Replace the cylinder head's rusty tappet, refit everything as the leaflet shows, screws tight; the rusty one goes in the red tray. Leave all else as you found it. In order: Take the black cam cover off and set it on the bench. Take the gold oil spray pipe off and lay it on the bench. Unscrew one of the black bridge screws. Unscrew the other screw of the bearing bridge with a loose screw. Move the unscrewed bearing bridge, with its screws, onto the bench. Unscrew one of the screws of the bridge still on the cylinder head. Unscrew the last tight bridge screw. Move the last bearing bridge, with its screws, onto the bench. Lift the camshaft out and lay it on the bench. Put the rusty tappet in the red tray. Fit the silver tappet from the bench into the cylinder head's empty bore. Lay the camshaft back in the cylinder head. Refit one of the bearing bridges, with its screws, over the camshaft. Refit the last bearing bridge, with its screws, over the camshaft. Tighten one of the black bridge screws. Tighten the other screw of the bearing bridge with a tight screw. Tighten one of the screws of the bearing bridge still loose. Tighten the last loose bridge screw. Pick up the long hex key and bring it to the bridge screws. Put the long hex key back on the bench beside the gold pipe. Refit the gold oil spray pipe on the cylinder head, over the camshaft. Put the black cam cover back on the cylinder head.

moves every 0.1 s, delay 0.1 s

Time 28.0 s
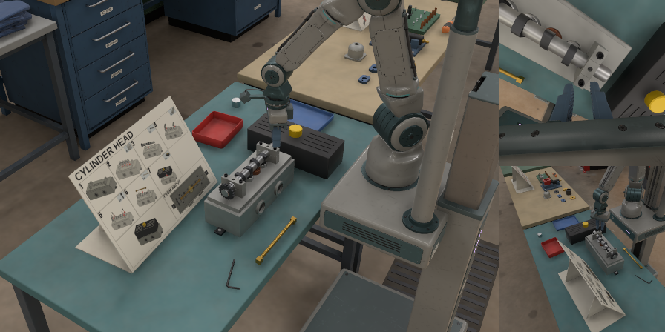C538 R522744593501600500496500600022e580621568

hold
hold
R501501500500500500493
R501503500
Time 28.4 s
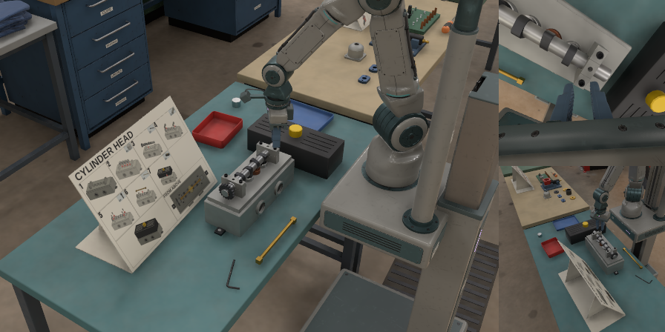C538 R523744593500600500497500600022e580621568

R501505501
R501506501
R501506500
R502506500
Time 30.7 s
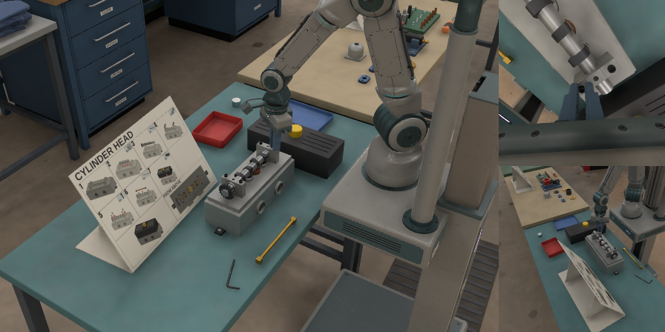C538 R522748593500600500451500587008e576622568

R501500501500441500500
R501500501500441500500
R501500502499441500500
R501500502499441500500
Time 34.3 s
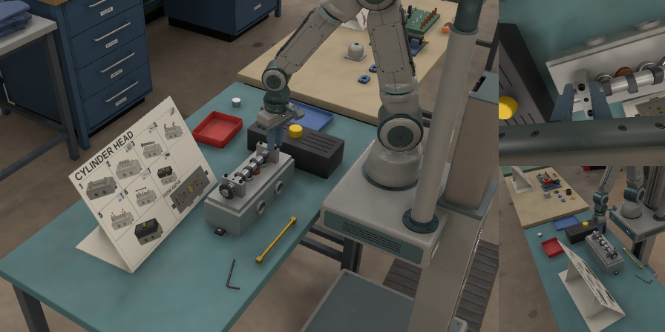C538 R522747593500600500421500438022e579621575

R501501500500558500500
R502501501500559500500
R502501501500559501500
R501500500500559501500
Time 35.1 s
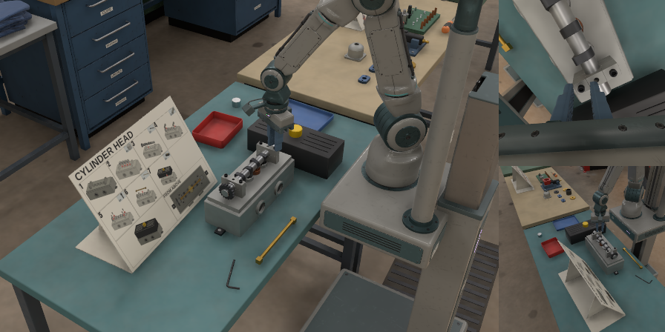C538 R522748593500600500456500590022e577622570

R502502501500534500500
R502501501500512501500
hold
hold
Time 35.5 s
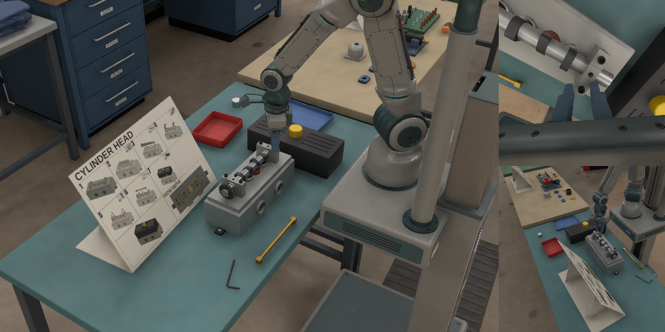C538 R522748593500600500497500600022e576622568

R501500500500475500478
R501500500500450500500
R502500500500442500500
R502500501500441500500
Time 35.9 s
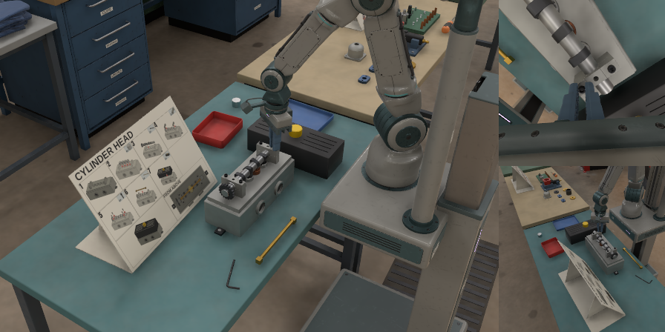C538 R522748592500600500451500587009e577622569

R502500502500441500500
R501500502500441500500
R501500502500441500500
R501500502500441501500
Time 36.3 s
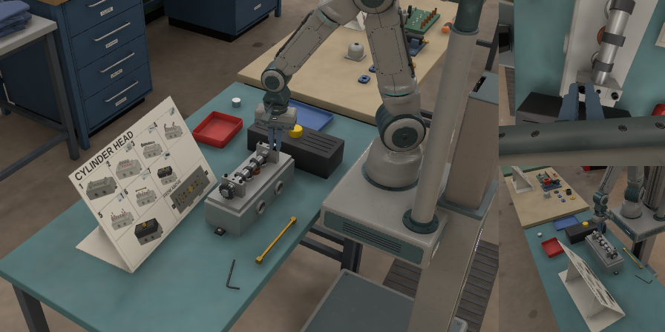C538 R522748592500600500401500516009e577622572

R501500502500442501500
R500500502500442501500
R500500502501441500500
R500500502501441501500
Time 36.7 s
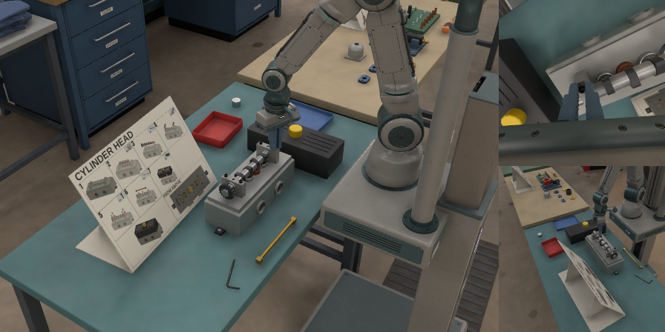C538 R522748592500600499425500434009e578621575

R500500502500441501500
R500500502500441501500
R500500501500441501500
R499500501500441501500
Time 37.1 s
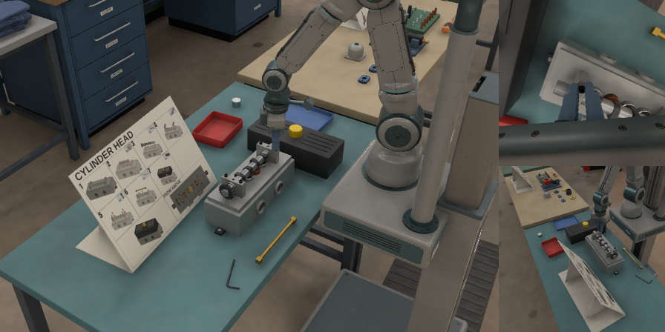C538 R523748593500600500505500400009e579621577

R499500501500441501500
R500500501500442501500
R500500501500442501500
R500500501500441501500
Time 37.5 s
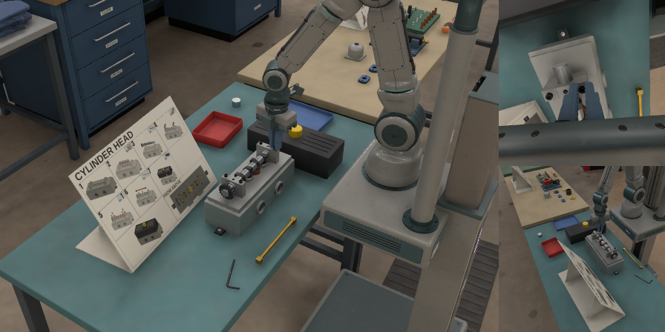C538 R522748593500600500580500440009e580621579

R500500500500441501500
R500500500500441501500
R500500500500441501500
R501500500500449501500
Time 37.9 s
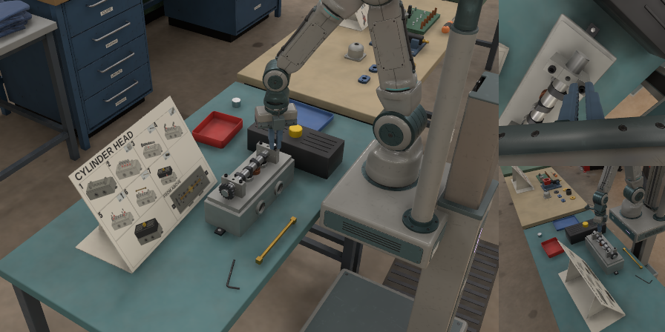C538 R522748593500600500597500525009e580622582

R501500500500491500500
R501500500500535500513
R501500500500555500500
R501500500500559500500
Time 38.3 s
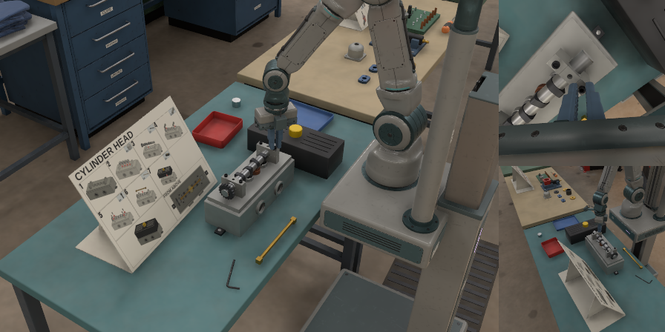C538 R522748593500600500598500520022e581622582

R502501501500559500500
R502501501500559500500
R502500500500559500500
R502499500500559500500
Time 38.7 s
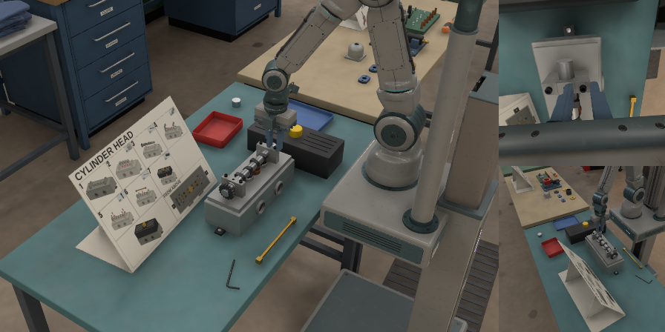C538 R522748593500600500577500436022e580622580

R502499500500559500500
R502499501500559500500
R502500501500559500500
R502500500500558500500
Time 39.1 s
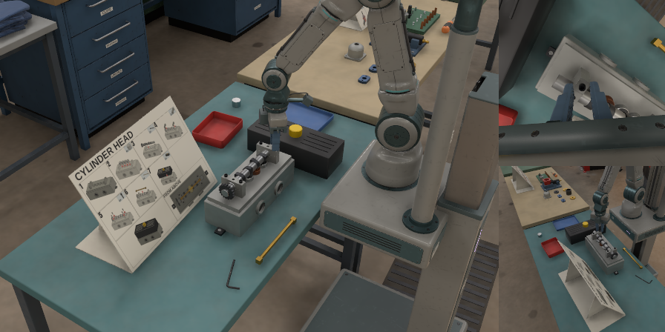C538 R522747593500600500498500400022e580621577

R502500500500558500500
R501500500500559500500
R501501500500559500500e488503493
R502501500500559500500
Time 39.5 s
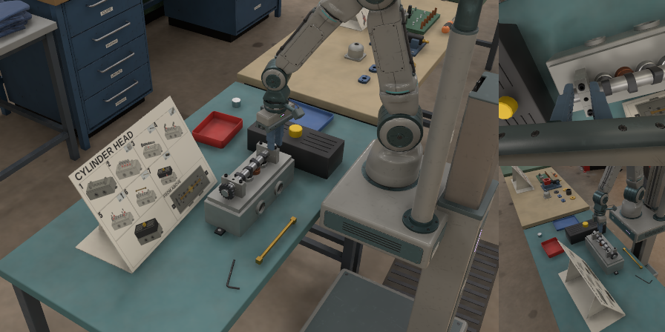C538 R522747593500600500421500438022e579621575

R502501500500559500500
R502500501500559501500
R501500501500558501500
R502501500500558500500
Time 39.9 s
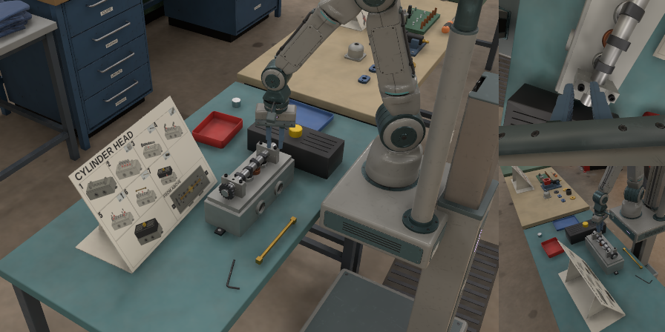C538 R522747593500600500403500523022e578621573

R502501500500559500500
R501501500500559500500
R501502500500559500500
R501502501500555500500
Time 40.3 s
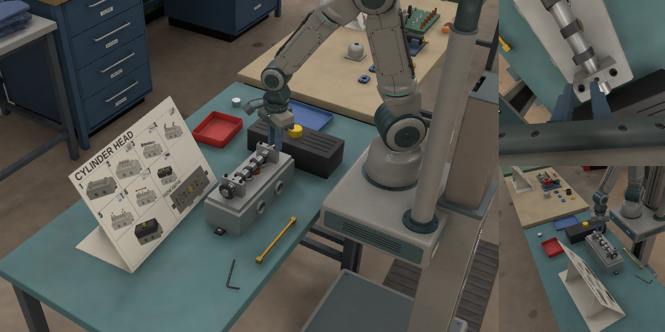C538 R522748593500600500456500590022e578622570

R502501501500534500500
hold
R502501500
hold
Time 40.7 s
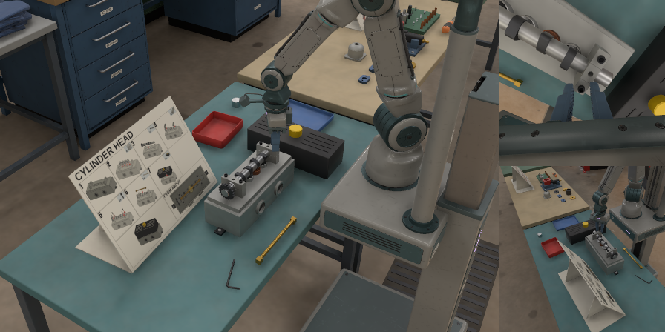C538 R522748593500600500496500600022e576622569

R502500500500496500478
R502500500500476500500
R502501500500453501500
R502501500500443501500
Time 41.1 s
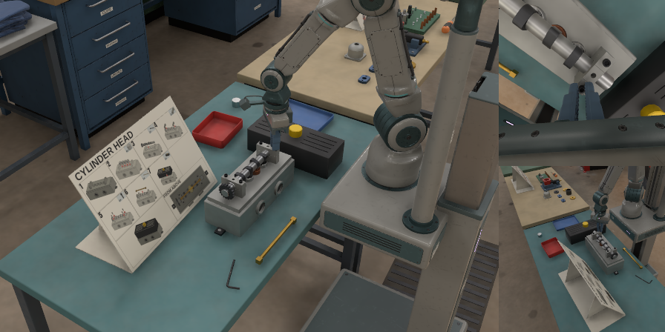C538 R522748593500600500471500596008e577622569

R502501500500442500500
R501501500500441500500
R501501500500441500500
R501501500500441500500
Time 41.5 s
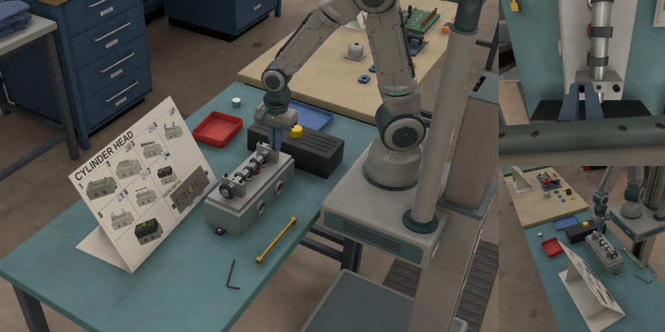C538 R522748593500600500407500538008e578622572

R501501501500441500500
R501501501500441500500
R501501501500441500500
R501501501500441500500
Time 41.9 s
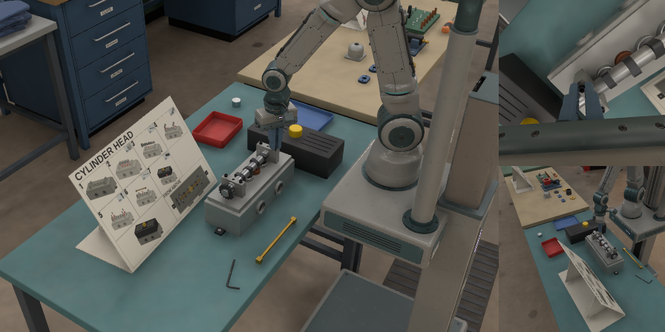C538 R522748593500600500412500452008e579621574

R501501500500442500500
R501501500500442500500
R501501500500441500500
R501501500500441500500
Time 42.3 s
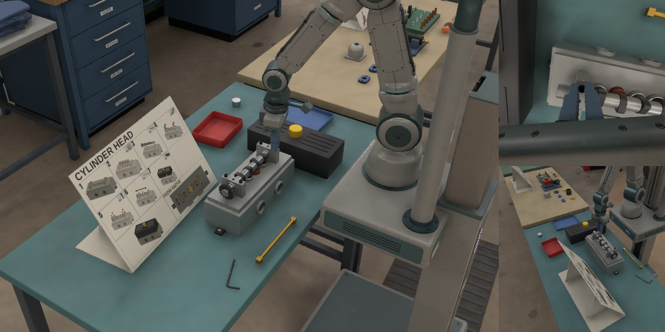C538 R522748593500600500482500402008e579621576

R501501500500441500500
R501501500500441500500
R501501500500441500500
R501501500500441500500
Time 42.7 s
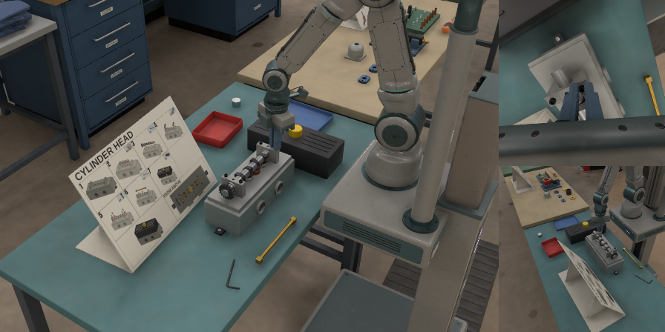C538 R522748593500600500566500425008e580621579

R501501500500441500500
R501501500499441500500
R501501500499441501500
R501501500500441501500e493503507
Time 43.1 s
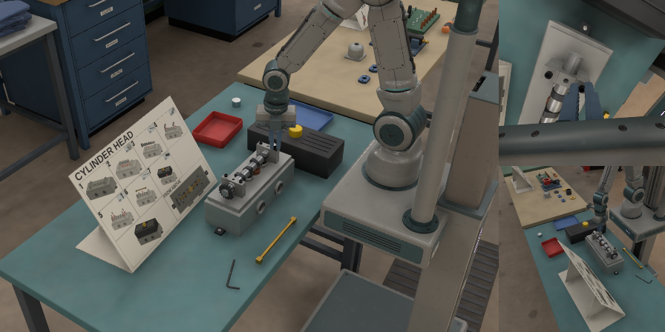C538 R522748593501600500600499504008e580622581

R501500500500450501500
R501500500500491500500
R501501500500535500514
R501501500500555500500
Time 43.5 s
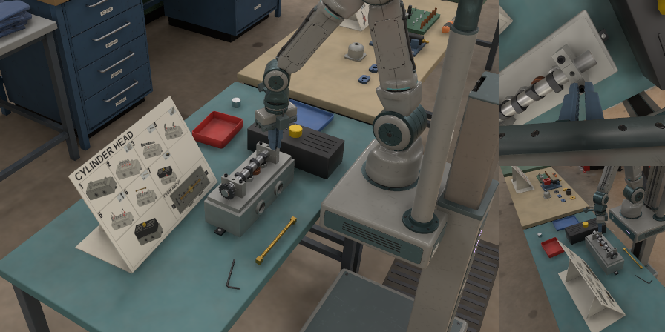C538 R522748593500600500591500541008e581622582

R501500501500559500500
R502500501500559500500
R502500500500559500500
R502500500500559500500
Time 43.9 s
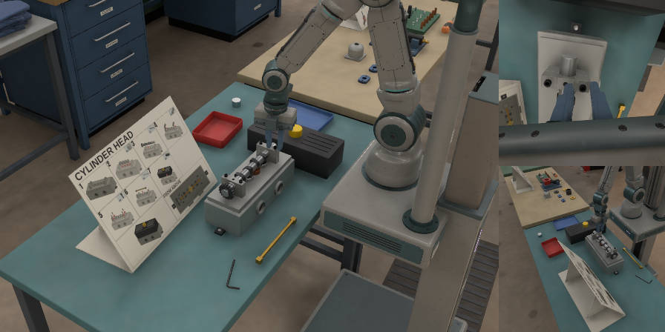C538 R522748592500600500589500455022e580622580

R502499501500559501500
R502499501500558500500
R502499500500558500500
R502500500500559500500
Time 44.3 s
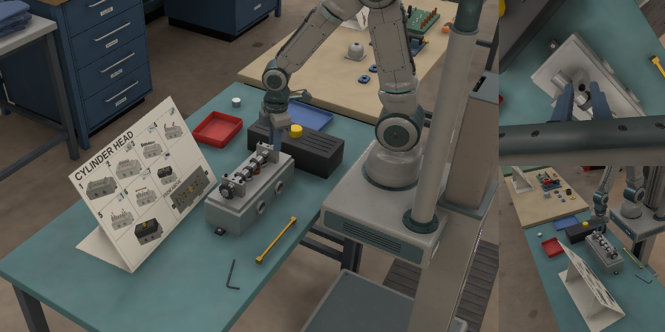C538 R522747593500600500521500402022e580621578

R502501500500559500500
R502501501500559500500
R501501501500559500500
R502500500500559501500
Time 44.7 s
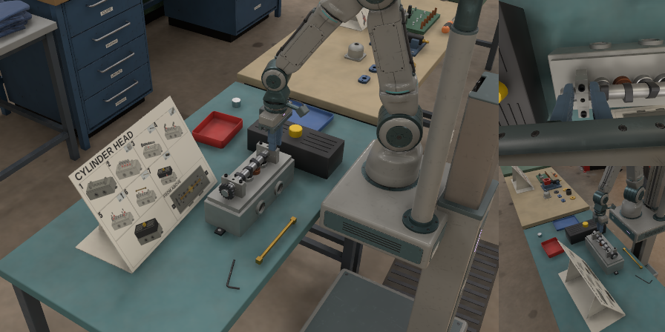C538 R522747593500600500437500422022e579621576

R502500500500559501500
R502500500500559500500
R501501501500558500500
R501501500500558500500
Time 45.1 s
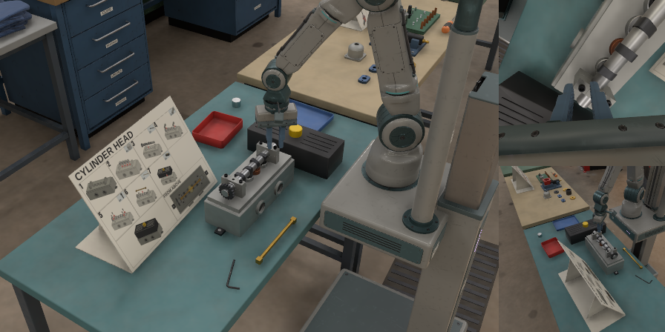C538 R522747593500600500400500500022e579621574

R502501500500559500500
R502501500500559501500
R501501500500559501500
R502501501500559500500
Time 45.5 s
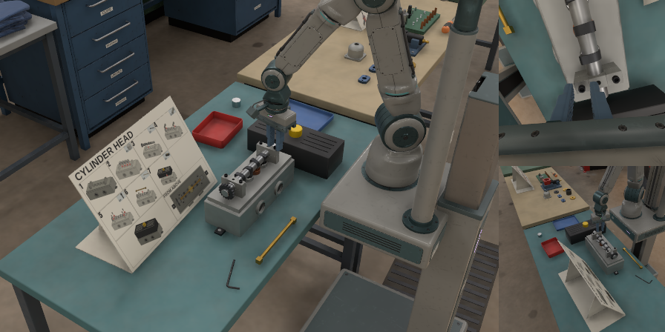C538 R522747592500600500437500578022e578622572

R502502501500555500500
R501502500500534500500
hold
hold
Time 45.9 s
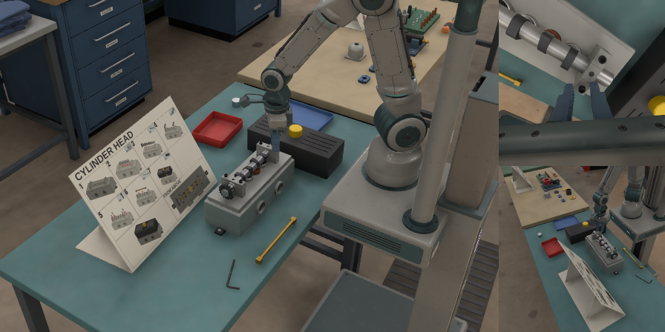C538 R522748593500600500496500600022e577622570

hold
R502500501500475500478
R502500501500451500500
R502500500500442501500
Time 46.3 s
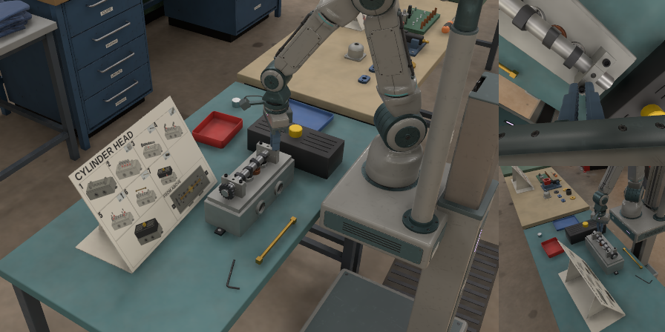C538 R522748593500600500471500596009e577622570

R502500501500441501500
R502500501500441500500
R501500501500441500500
R501500501500441500500
